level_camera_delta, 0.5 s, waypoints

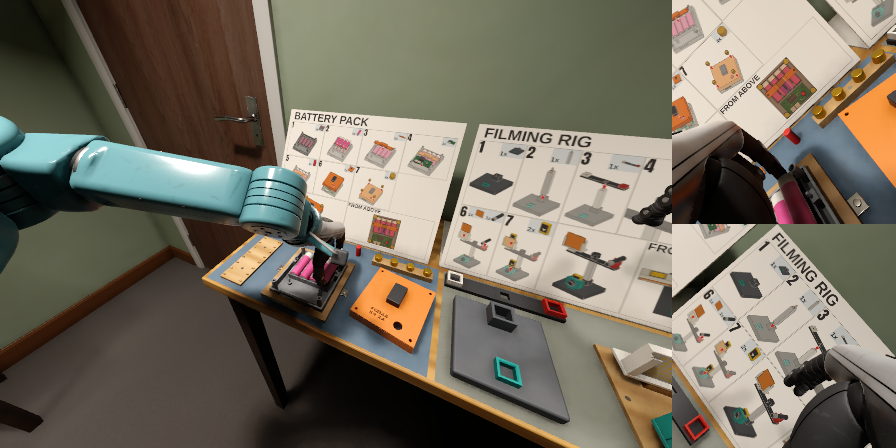R 419 172 199, 0 100 0, 20 0 98, 96, tips 15 -12 123, 21 106 124, 4 106 125. L -12 328 315, 0 100 0, -42 0 -91, 40, tips 15 -8 125, 15 -83 125, 7 -45 63. Base. Head 12 36. Camera 363, 0 58 81, 100 0 0

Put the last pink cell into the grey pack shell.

R500500500 L500507500499500501504t500503500i500497500m500500500 E501500
